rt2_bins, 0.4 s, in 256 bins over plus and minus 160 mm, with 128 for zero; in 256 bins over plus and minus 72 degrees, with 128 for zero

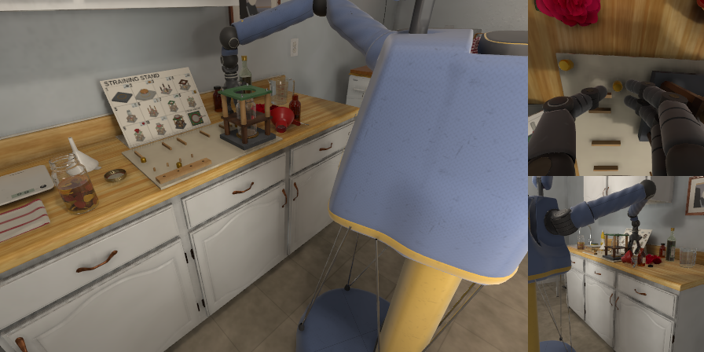R 807 -245 972, -3 0 -100, -96 26 3, 29, tips 0 -27 177, 15 25 178, -15 25 179. Base. Camera -37 776 1426, 48 -71 -52, -84 -54 -2

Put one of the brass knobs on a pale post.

0 127 128 120 128 128 128 206 128 128 128 128 128 128 128 128 128 128 128 128
